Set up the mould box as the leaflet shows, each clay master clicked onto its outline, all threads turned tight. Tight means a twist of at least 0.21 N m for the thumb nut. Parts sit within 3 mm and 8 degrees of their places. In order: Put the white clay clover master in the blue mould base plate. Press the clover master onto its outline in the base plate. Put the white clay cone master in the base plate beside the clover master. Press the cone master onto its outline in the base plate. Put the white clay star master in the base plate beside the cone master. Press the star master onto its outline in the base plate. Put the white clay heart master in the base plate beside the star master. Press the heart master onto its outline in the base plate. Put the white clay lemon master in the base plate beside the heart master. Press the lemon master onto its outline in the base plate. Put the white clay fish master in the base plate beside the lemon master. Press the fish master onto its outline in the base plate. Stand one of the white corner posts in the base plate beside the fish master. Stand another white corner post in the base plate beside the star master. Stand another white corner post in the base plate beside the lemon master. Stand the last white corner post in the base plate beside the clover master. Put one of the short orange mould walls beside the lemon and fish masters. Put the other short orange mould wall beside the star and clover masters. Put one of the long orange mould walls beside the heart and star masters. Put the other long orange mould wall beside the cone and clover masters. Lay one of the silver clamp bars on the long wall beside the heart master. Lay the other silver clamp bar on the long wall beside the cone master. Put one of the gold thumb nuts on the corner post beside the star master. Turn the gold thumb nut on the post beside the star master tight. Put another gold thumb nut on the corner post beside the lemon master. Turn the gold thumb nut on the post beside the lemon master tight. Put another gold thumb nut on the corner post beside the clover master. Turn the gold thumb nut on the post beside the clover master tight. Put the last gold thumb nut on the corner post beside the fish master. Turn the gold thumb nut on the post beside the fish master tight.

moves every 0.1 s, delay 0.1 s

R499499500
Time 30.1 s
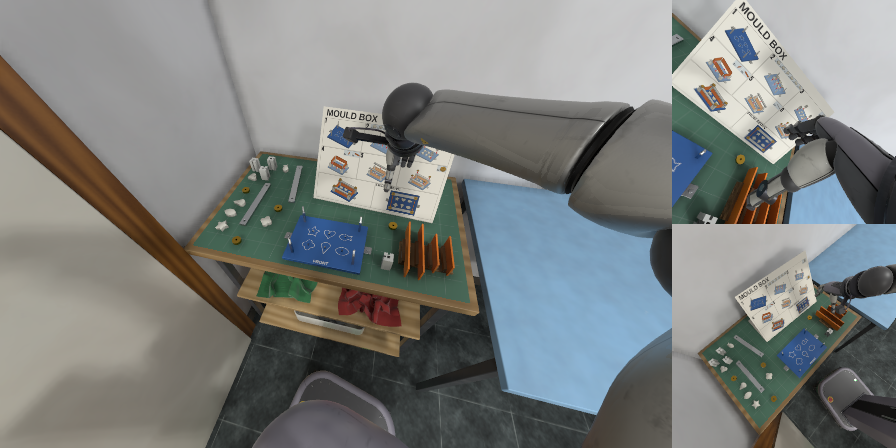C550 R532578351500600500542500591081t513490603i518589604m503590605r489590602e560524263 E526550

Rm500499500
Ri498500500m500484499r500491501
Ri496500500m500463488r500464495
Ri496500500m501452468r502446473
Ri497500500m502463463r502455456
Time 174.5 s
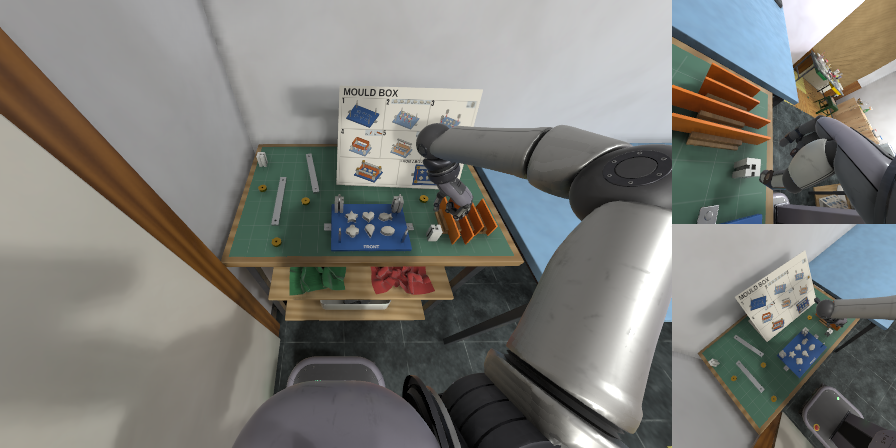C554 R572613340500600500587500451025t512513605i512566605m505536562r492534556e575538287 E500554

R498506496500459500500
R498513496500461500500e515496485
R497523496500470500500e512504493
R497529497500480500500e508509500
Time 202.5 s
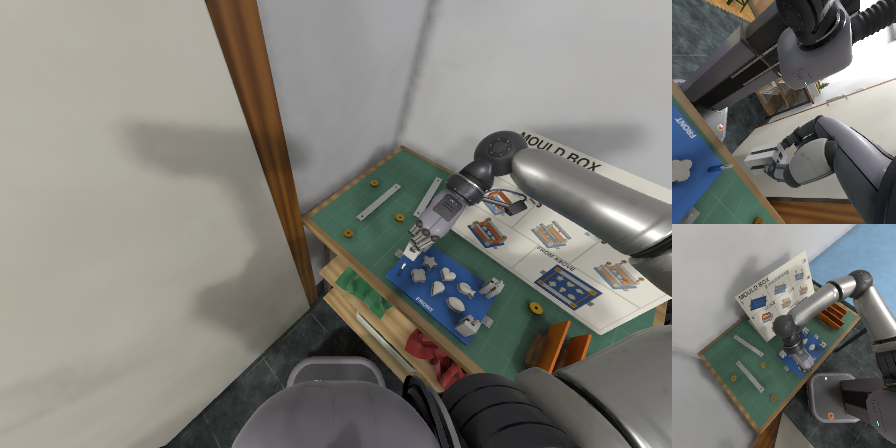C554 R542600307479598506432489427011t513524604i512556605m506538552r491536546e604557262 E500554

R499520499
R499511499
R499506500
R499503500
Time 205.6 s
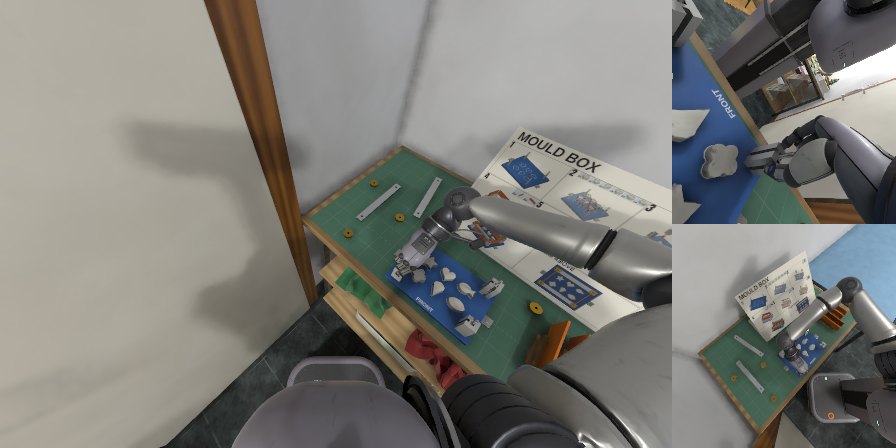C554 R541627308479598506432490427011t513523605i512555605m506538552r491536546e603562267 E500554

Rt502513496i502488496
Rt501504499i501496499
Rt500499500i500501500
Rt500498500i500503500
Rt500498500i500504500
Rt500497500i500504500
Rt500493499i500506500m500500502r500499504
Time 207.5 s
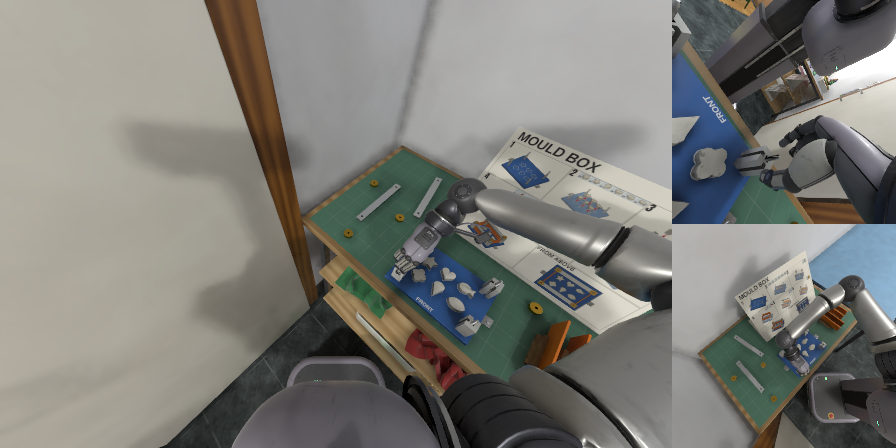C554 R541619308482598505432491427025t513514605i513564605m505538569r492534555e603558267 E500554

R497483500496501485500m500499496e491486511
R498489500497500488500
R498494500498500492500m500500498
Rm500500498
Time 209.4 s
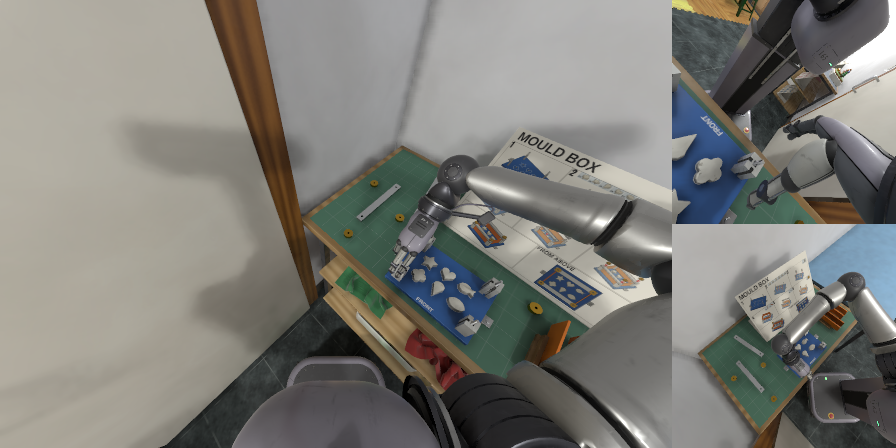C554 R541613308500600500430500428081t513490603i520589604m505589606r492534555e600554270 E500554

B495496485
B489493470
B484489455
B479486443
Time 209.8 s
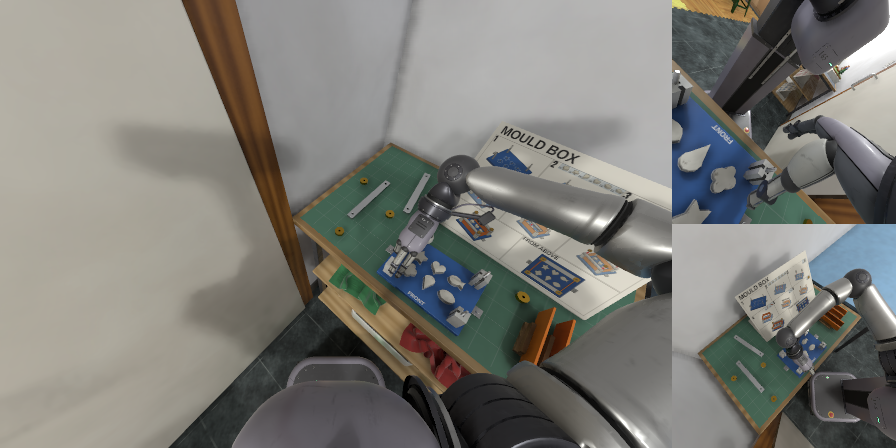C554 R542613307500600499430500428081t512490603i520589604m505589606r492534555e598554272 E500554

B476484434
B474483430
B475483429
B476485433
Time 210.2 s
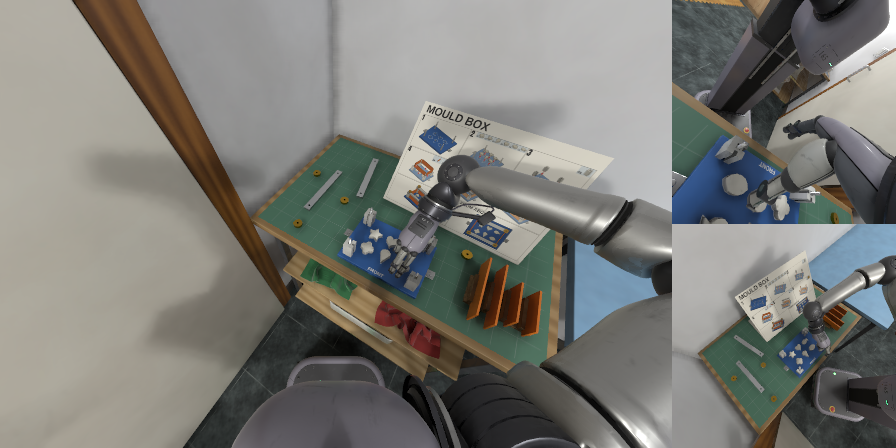C554 R541613308500600500430500428081t512490603i520589604m505589606r492534555e599554270 E500554

B479487441
B483489453
B489492467
B494495483
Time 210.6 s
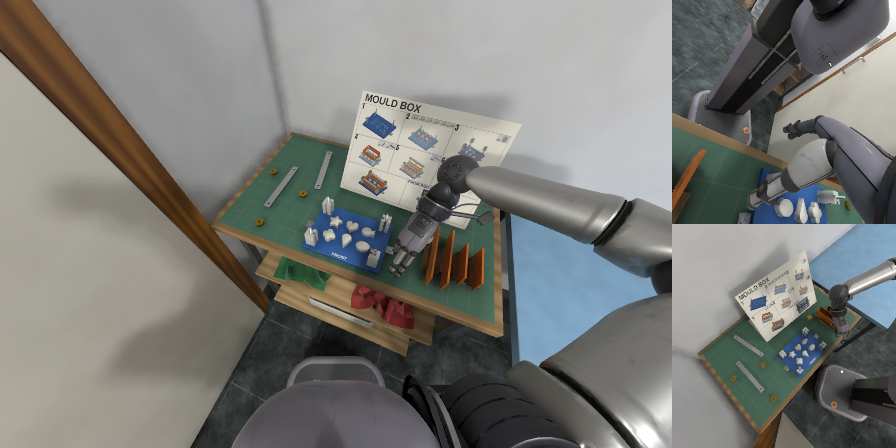C554 R541613308500600500430500428081t513490603i520589604m505589606r492534555e599554271 E500554

hold
hold
hold
hold
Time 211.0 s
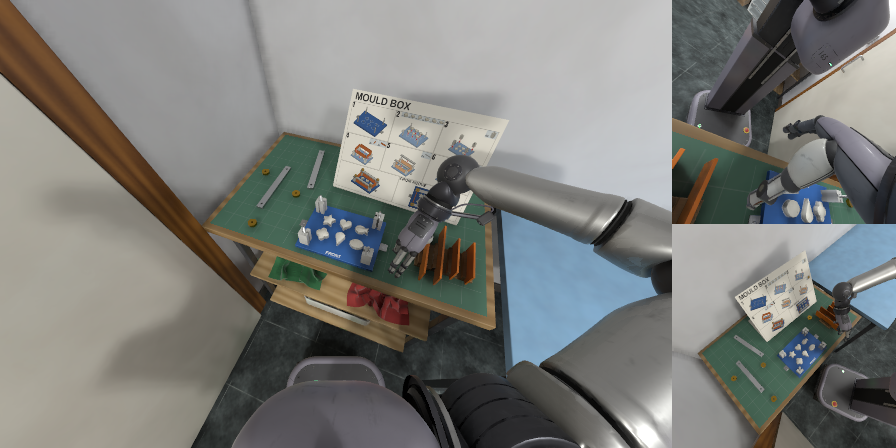C554 R541613308500600500430500428081t513490603i520589604m505589606r492534555e600554270 E500554

hold
R509499501499507500500t500504501i500495501m500495500
R520499502499515501500t500511501i500488501m500488500
R537499504498525502500t500515501i500487501
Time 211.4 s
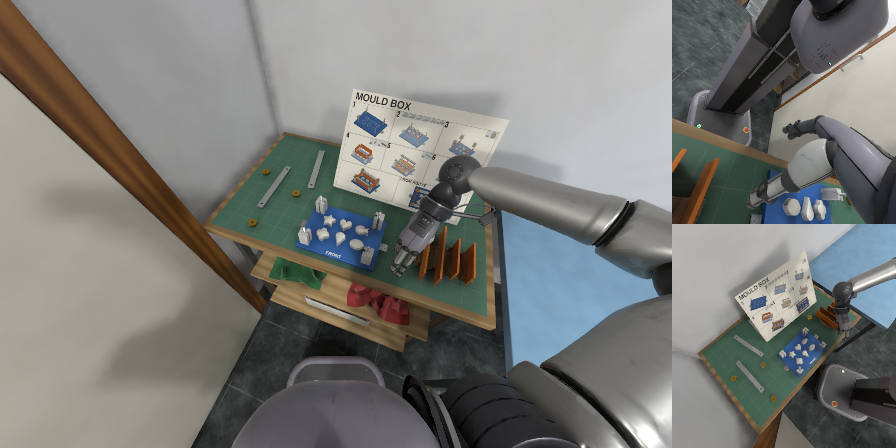C554 R544613308500600499426499432078t513494604i520583606m505585606r492534555e601555268 E500554

R550500506497534503500t500513500i500489500m500489500
R558500507497539504500t500511500i500490500m500489500
R561500507497542504500t500512500i500489500m500488500
R562500507498543505500t500514500i500489500m500488500
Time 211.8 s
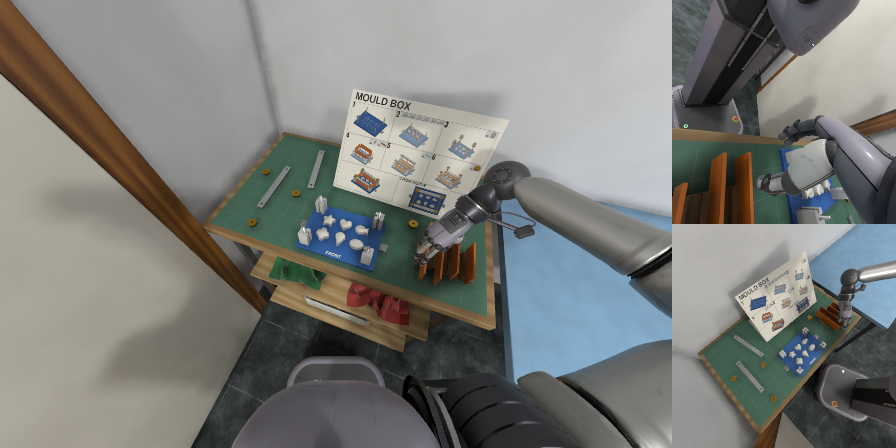C554 R560613310495600497406495465048t513509605i520569606m505570606r492534555e608563254 E500554

R563501506498543505500t500512500i500489500m500488500
R562504506498543505500t500510500i500489500m500488500
R559509506499541505500t500502499i500496499m500497499
R549518505499534504500t500501500i500496500m500497500
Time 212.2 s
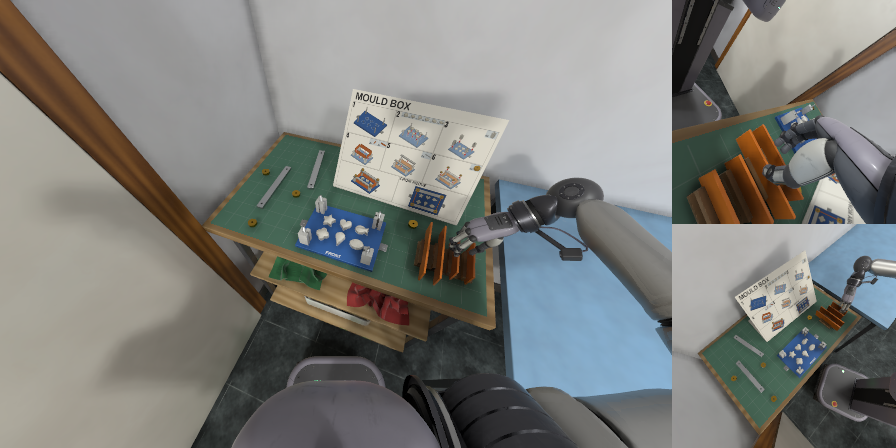C554 R580614313488599499401489511023t513522605i520557606m505557606r492534555e611576240 E500554

R536524504500525503500t500502499i500497499m500498499
R521524502500515501500t501509498i500494499m500494499r500500499
R510519501t500501500i500499500m500499500r500500501
R503512500t500505499i500498499m500498499r500500499
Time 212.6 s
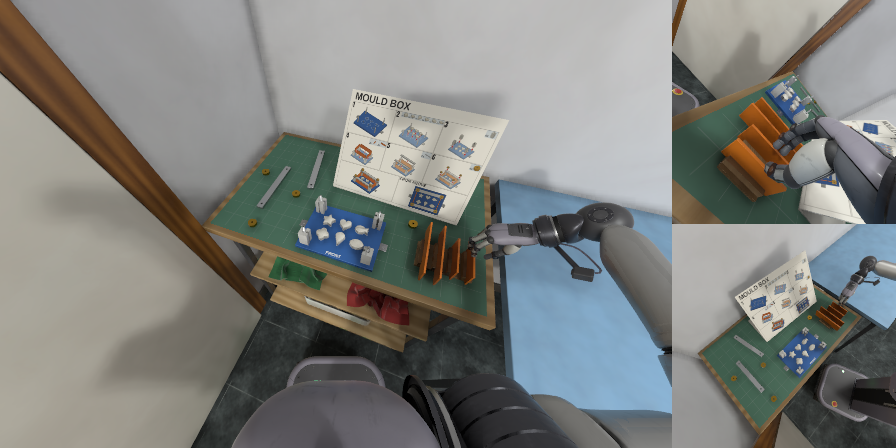C554 R589621314486599502407486533015t513526603i520553605m505554605r492534555e610581235 E500554

R500507500t499498501i500502501m500501501r500500501
R499504500t500503500i500498500m500498500r500500499
Rt501509498i500496499m500495499r500500498
Rt500498500i500501500m501500500r500500501
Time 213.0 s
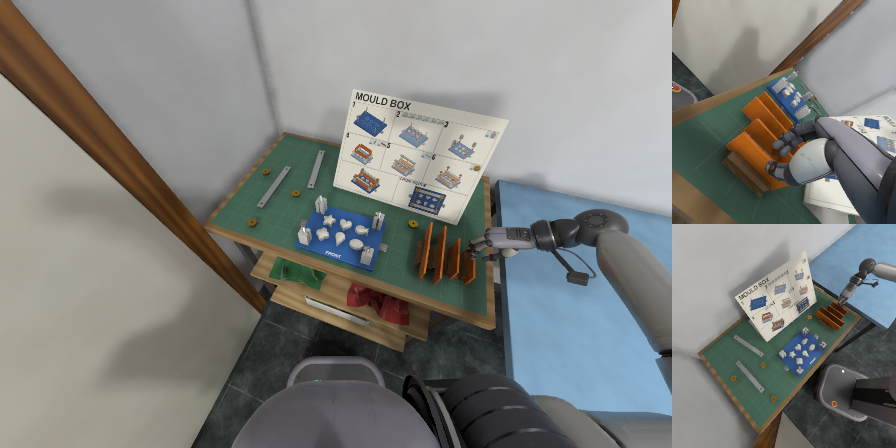C554 R589623314486599502407486534012t513528604i520552605m505553605r492534554e610581235 E500554

R499500500t500496501r500500501
Rm500503501
hold
hold
R498508501
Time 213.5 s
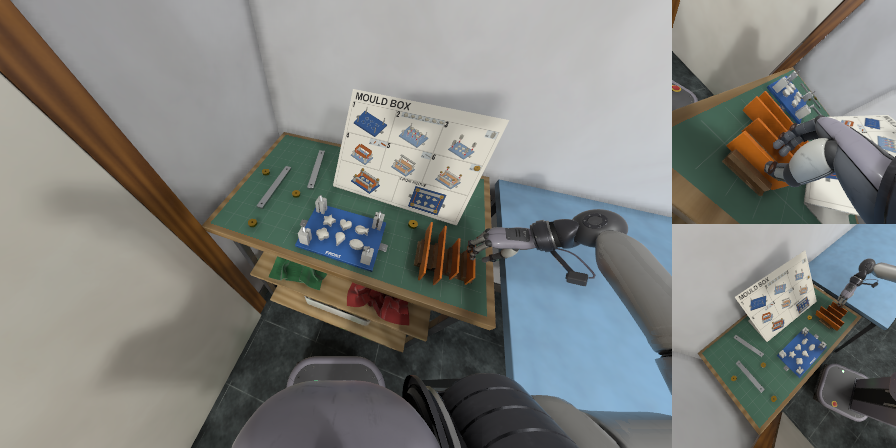C554 R589623314486599502407486534018t513524605i520555605m505554605r492534555e610581235 E500554

R497516502t500505500i500497500m500496500
R497520502t500506500i500496500m500495500
R497519502i500496500m500495500
R498513501t500505500i500495500m500495500
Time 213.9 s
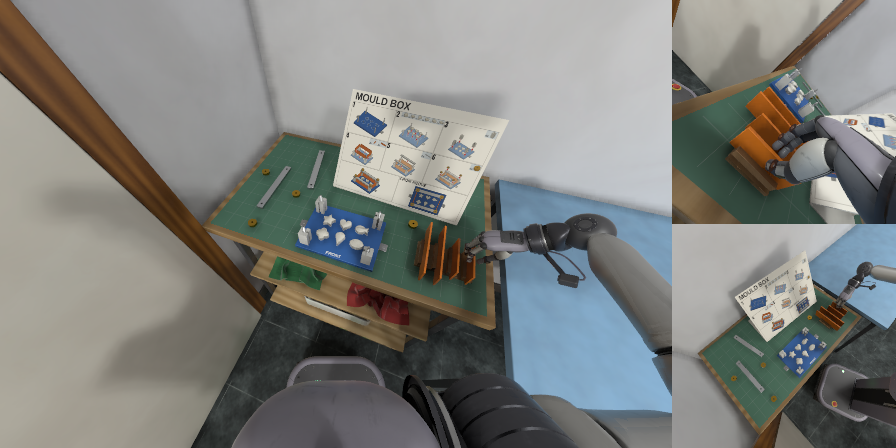C554 R589629315486599502407486533009t513529605i520551605m505550605r492534555e610580236 E500554

Rt500505500i500496500m500495500
Rt500505500i500495500m500495500
Ri500495500
Rt500500499i500495500m500500499
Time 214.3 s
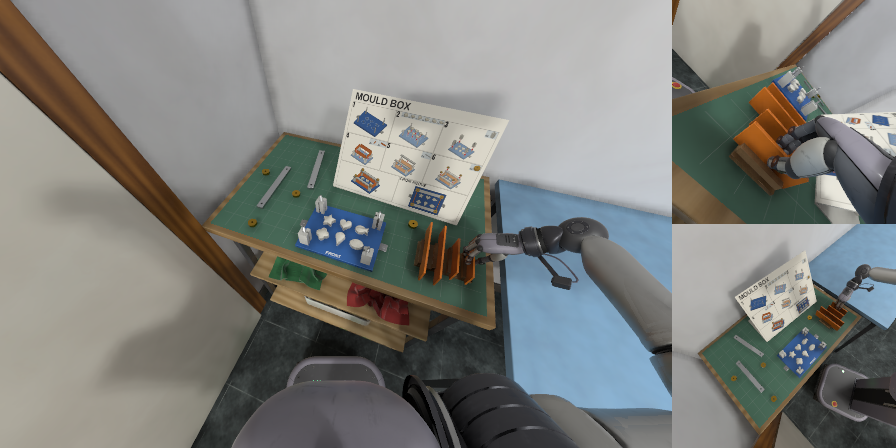C554 R588630315486599502407486533002t513532605i520547606m505546606r492534555e610580236 E500554

Rt500505498i500499499m500497498
Rt501510497i499498499m500496498r500500499
Rt501512496i499498498m500495498r500500497
R499498500t501511497i499496498
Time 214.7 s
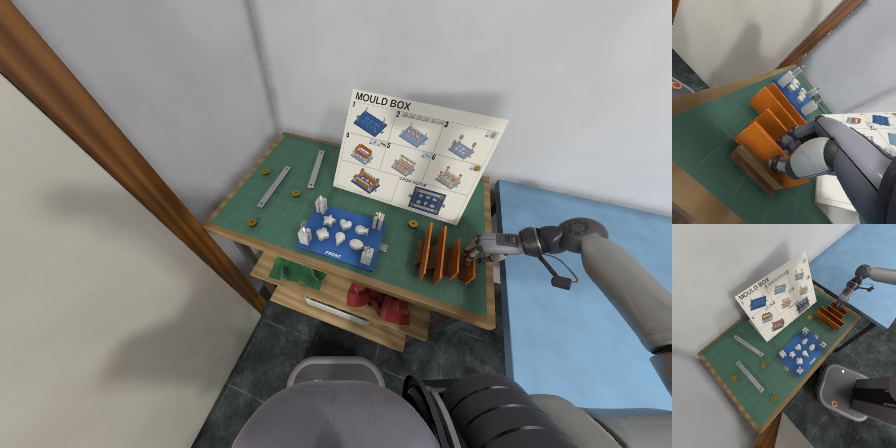C554 R588630315486599502407486534001t513533605i520547606m506546606r492534554e610580236 E500554

R499489500t501509497m499494498
R499477500r500500498
R495460501r500500498
R489448503500499500500
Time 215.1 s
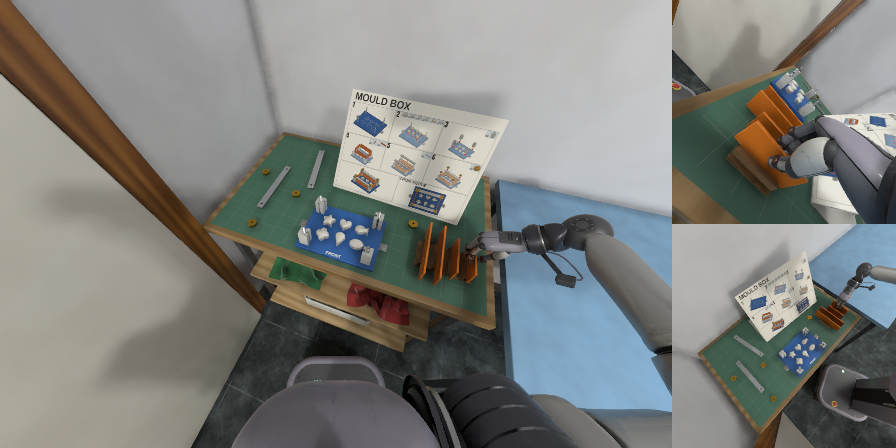C554 R588625315486599502407486534001t513533605i520547605m505546606r492534551e610580236 E500554

R474447507r500500498
R460454512
R446469516
R438482518t500510497r500501498
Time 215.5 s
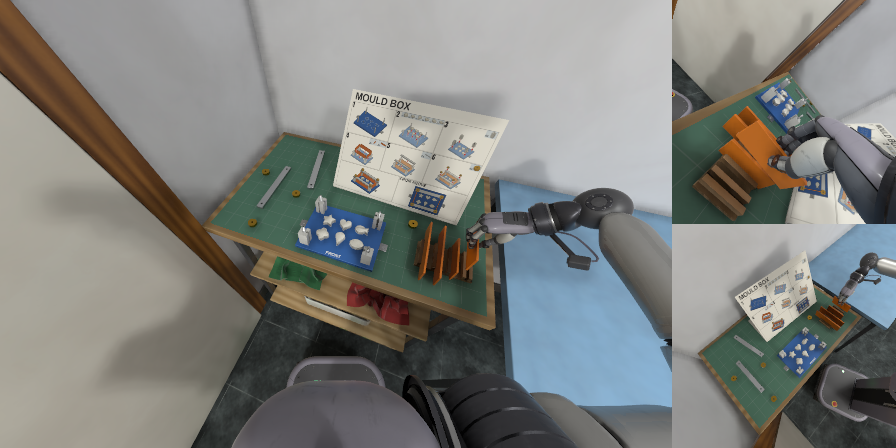C554 R578610318486599502407486533001t513533605i520547605m505546606r492534550e611577239 E500554

R433492519
R431497520
R431498520
R431500520r500501499
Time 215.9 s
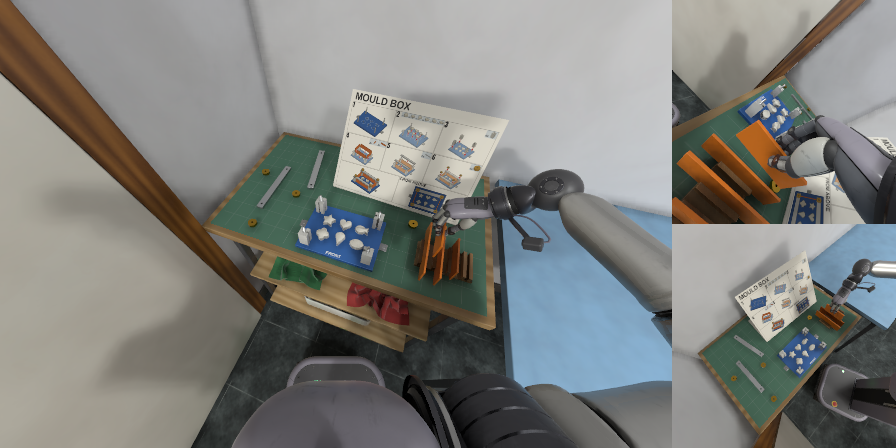C554 R557608324487599502406487533001t513533605i520547605m505546606r492535548e610567249 E500554

R432500519
R434501519
R440502517
R448503515e480481537
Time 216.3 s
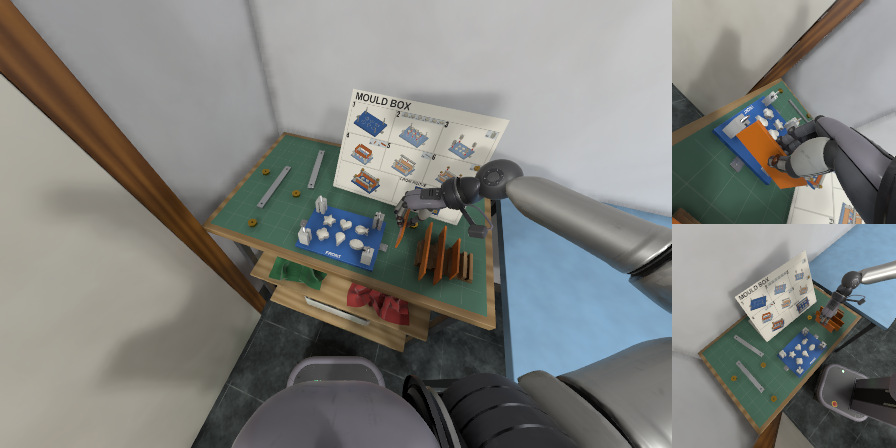C554 R537608330487599501406487533001t513533605i520547605m505546606r492536547e604556262 E500554

R462504511e484489528
R474504507e489495519
R485503504
R491502502
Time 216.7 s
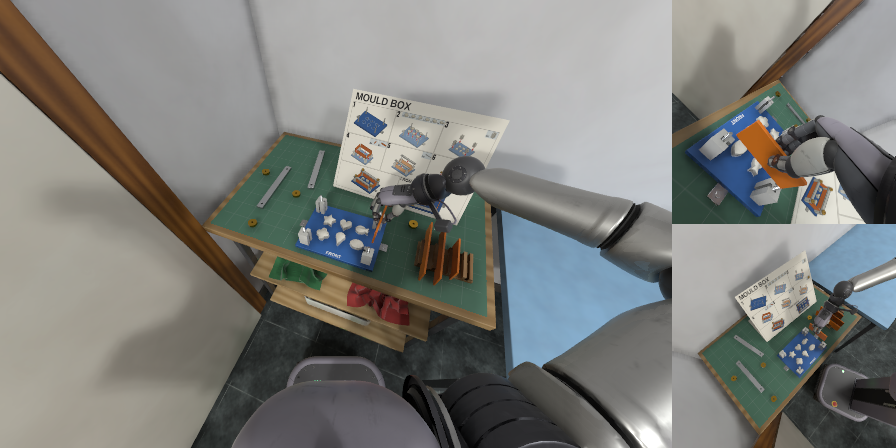C554 R527610333486599502406486533001t513533605i520547605m505546606r492536547e600553269 E500554

hold
R497501500
hold
R498500500
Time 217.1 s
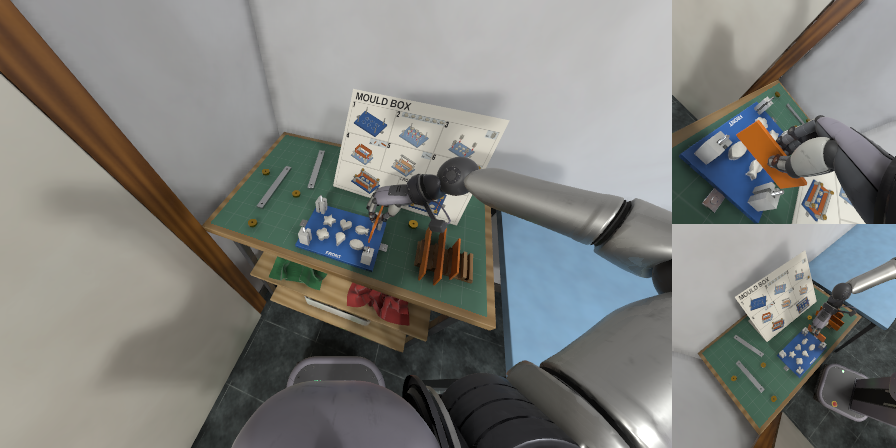C554 R526610333486599502407486533001t513533605i520547605m505546606r492536547e599553270 E500554

hold
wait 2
R499501499501499497500
R499503499502497494500
R499508499503496493500
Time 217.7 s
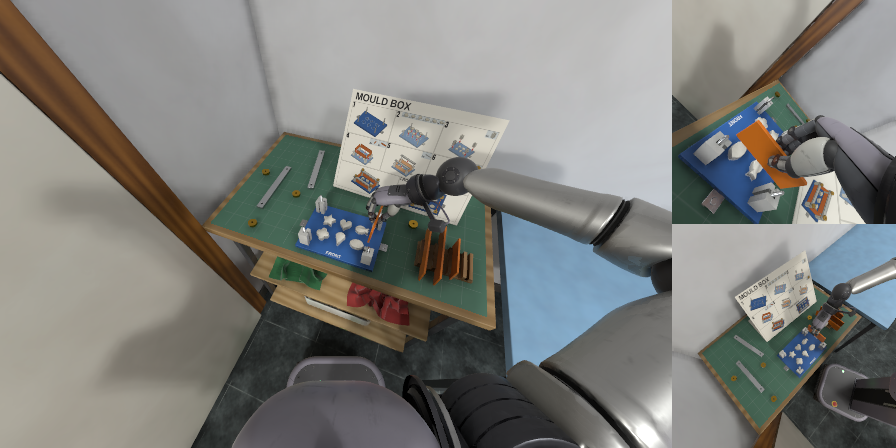C554 R526611333487599502406487532001t513533605i520547605m505546606r492536547e599553271 E500554

R499512499503496494500
R499513499
R499511499
R499508500
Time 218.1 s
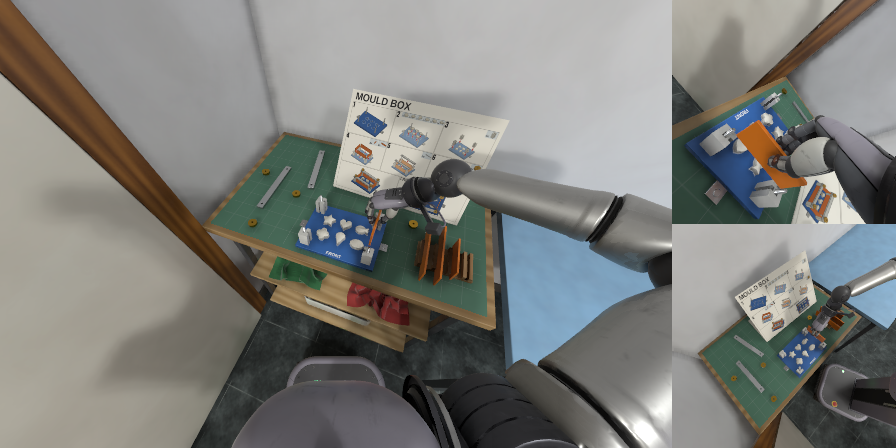C554 R526614333493600505404492528001t513533605i520547605m505546606r492536547e598552272 E500554

R499505500
hold
hold
hold
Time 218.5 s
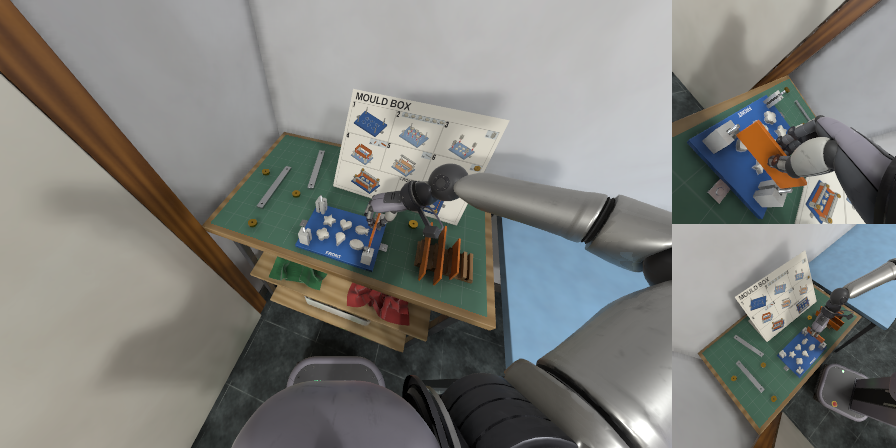C554 R526616333493600505404492528001t513533605i520547605m505546606r492536547e598553273 E500554

R499500499
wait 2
R500501500500500499500
hold
R500502500
R499502499
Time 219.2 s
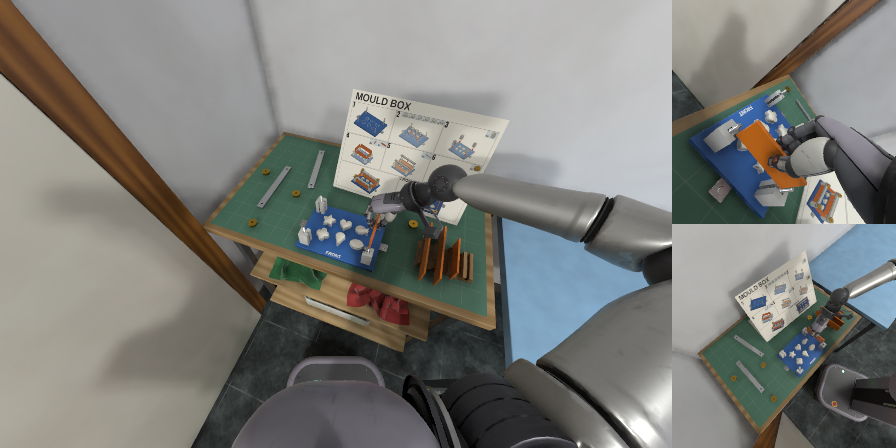C554 R526617333494600505404493528001t513533605i520547605m505546606r492536547e598553273 E500554

R499504499
R499505499
R499506499
R499506500
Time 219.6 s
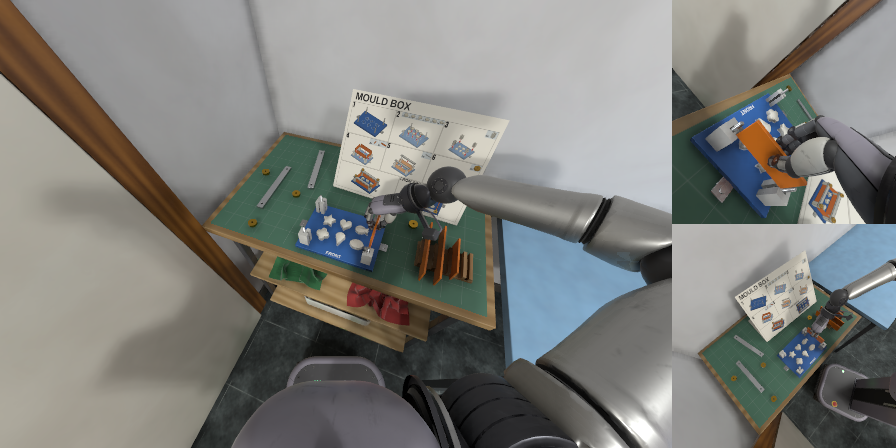C554 R526618333494600505404493528001t513533605i520547605m505546606r492536547e597553273 E500554

hold
R499502500
hold
hold
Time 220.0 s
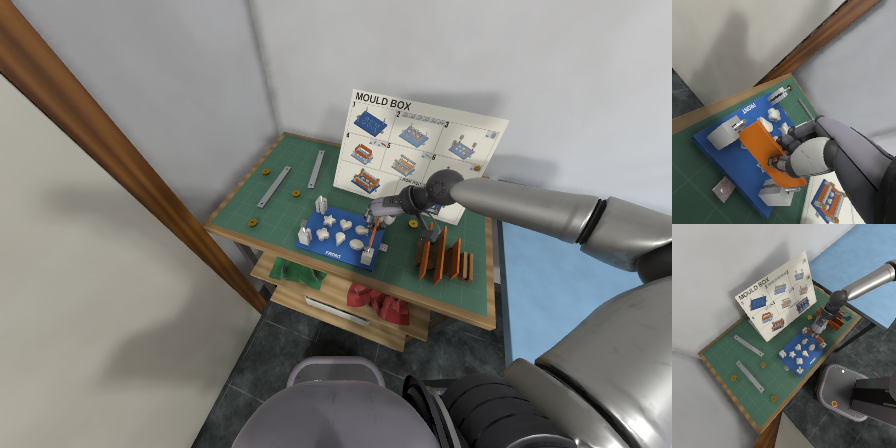C554 R526619333494600505404493528001t513533605i520547605m505546606r492536547e597553273 E500554

hold
R499507499
R499515499
R500522499
R500524500500499500500
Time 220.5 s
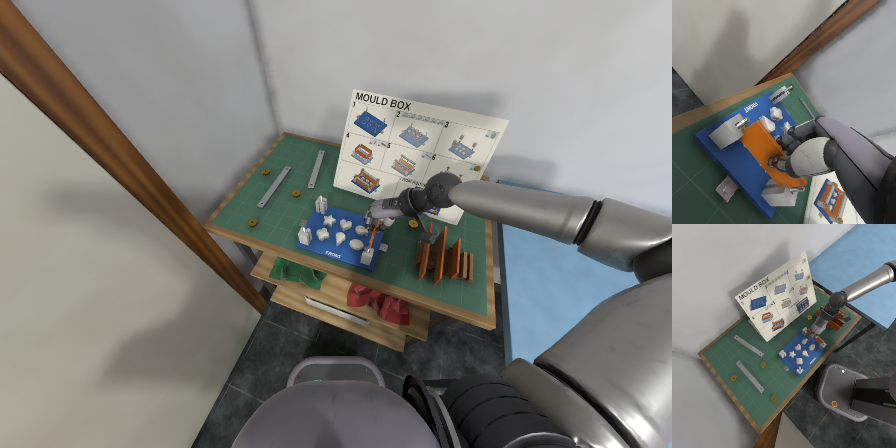C554 R526623333494600505404493528001t513533605i520547605m505546606r492536547e597554274 E500554

R500521500
R499516499
R499510499
hold
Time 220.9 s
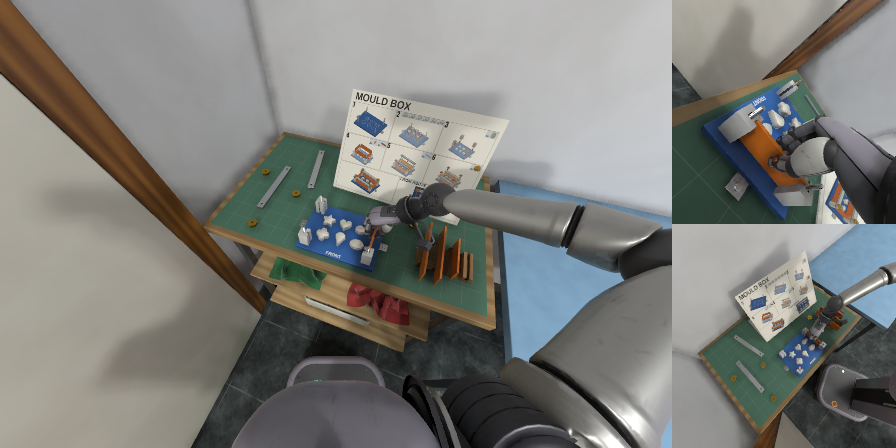C554 R526629333494600505404493527001t513533605i520547605m505546606r492536547e597557276 E500554

hold
hold
Rt500507498i499497499m500496498r500501500
Rt500502499i500499499m500499499r500501500
Rt500499500i500501500m500501500r500499500
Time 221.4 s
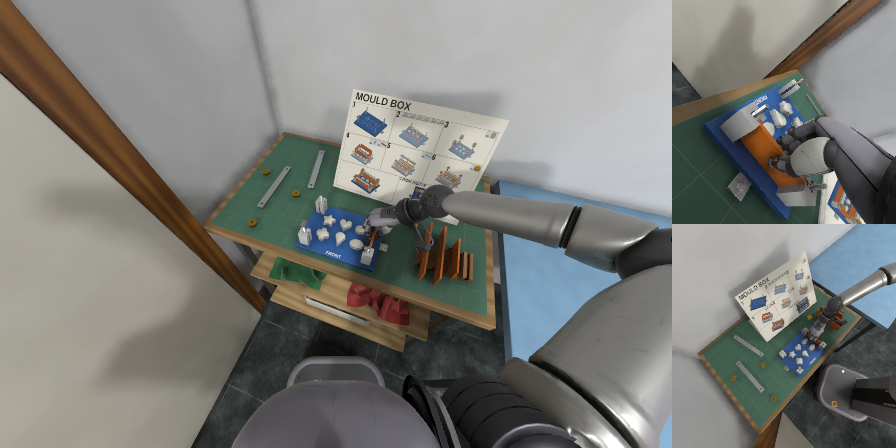C554 R526629333494600505404493527001t513533605i520547605m505546606r492536547e597557276 E500554

Rt500498500i500502500m500502500r500499500
Rt500497500i500503500m500503500
Rt500496500i500505500m500504500
R499499500t500493500i500507500m500508500r500499504
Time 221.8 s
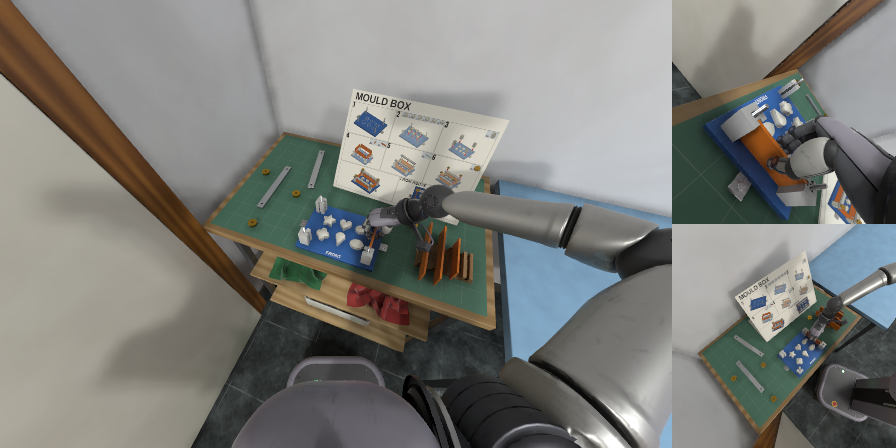C554 R526629333494600505404493527005t513530605i520549605m505548606r492535547e597557276 E500554

Ri500504501m500506500
Ri500502500r500500506
Rr500500505
hold
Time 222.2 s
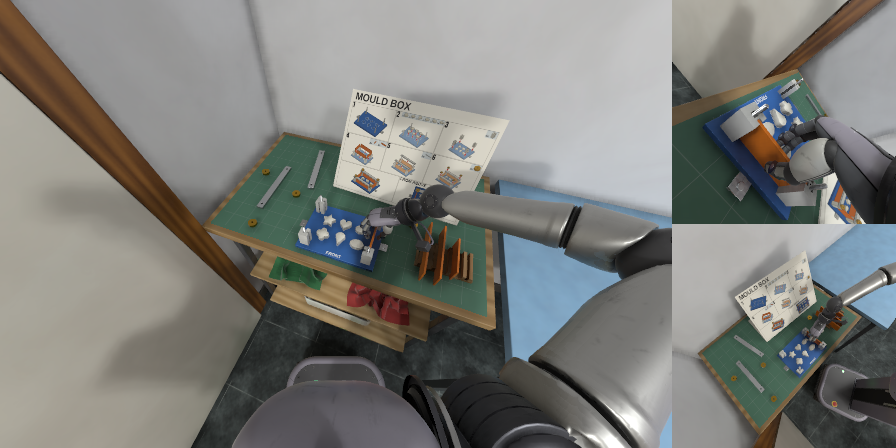C554 R526629333494600505404493527018t513524605i520554605m505555606r492534552e597557276 E500554

Rr500499502
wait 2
R499497499
R499487499
R502477498
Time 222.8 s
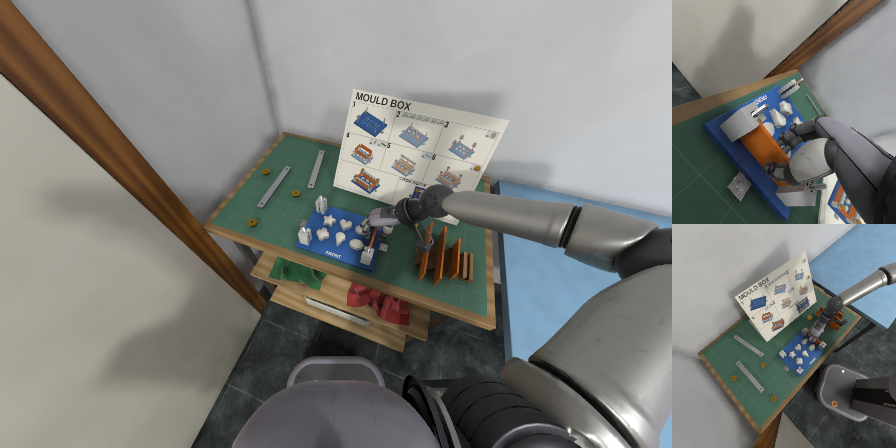C554 R526629333494600505404493527018t513524605i520554605m505555606r492534555e597556276 E500554

R519476494499501501500
R538481488
R555488483499502502500
R564494480499502503500
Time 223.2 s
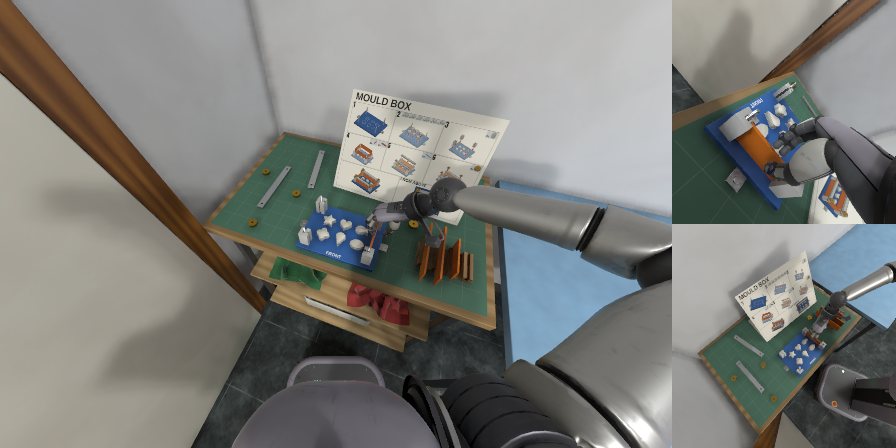C554 R534623331493600504404492528018t513524605i520554605m505555606r492534555e603558267 E500554

R568497479499502503500
R569499479498502503500
R569499479498502503500
R568500479498502503500
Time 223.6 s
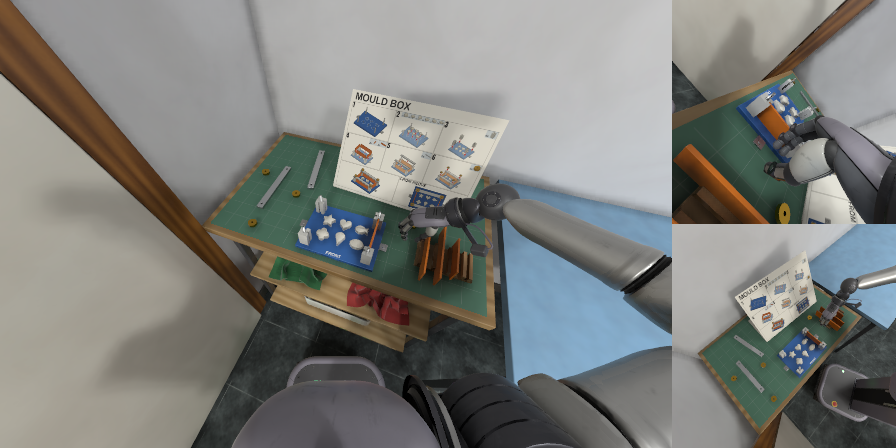C554 R555621325490599503405489531018t513524605i520554605m505555606r492534555e609568250 E500554

R563501480
R555501482499501502500
R540502487499501501500
R526504492
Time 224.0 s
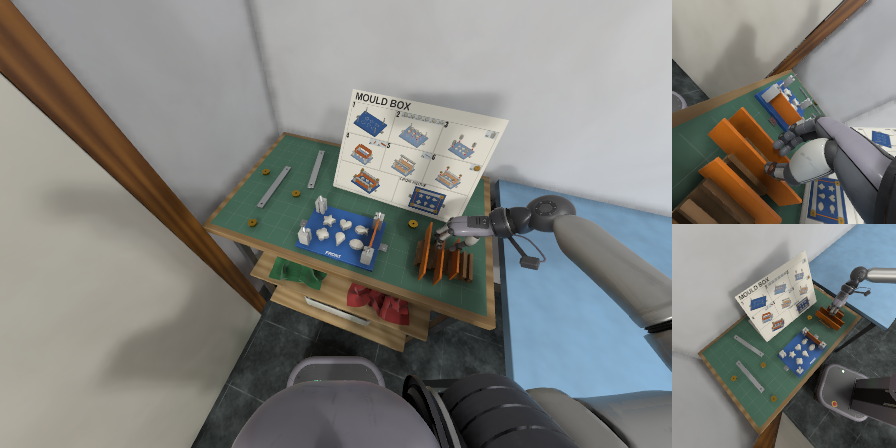C554 R574622319487599503406486532018t513524605i520554605m505555606r492534555e611576240 E500554

R514504496
R508503498
R504502499
hold
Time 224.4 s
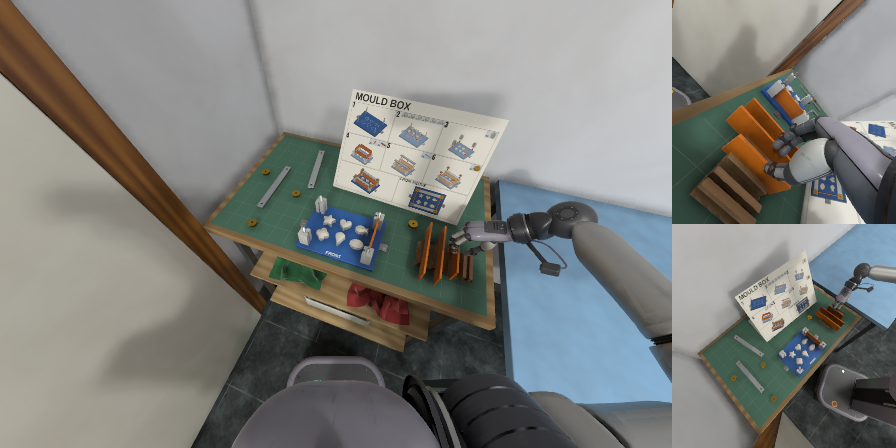C554 R579623318486599502407486533018t513524605i520554605m505555606r492534555e611577239 E500554

hold
R500500500
hold
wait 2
R499508500
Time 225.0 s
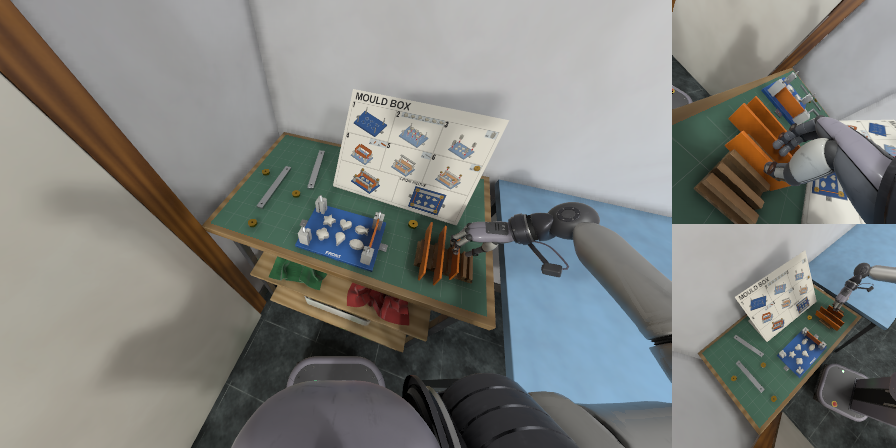C554 R580623318486599502407487533018t513524605i520554605m505555606r492534555e611577239 E500554

R498517500t500506499i500497500m500495499
R498521500t500507499i500496500m500494499
R499520500
R499513500500501500500t500504500i500496500m500495500
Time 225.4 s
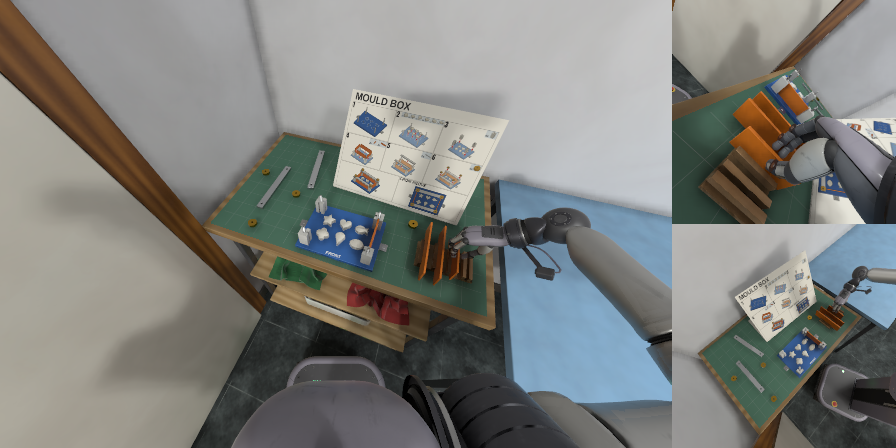C554 R580629318486599502407486533008t513529604i520551605m505550605r492534555e611577239 E500554

Rt500503500i500496500m500496500
Rt500503500i500496500m500496500
Rt500504500i500495500m500495500
Rt500499500i500495500m500501500
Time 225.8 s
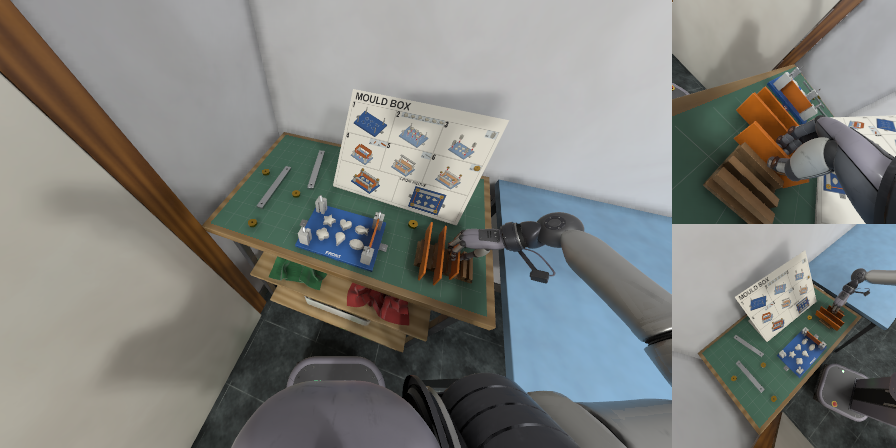C554 R580630318486599502407486534003t513531605i520547605m505546606r492534555e611577240 E500554

R499500500t500501500i500497500m500499500
Rt500506498i499499499m500498498
Rt501511496i499498498m500495498r500500498
R499498500
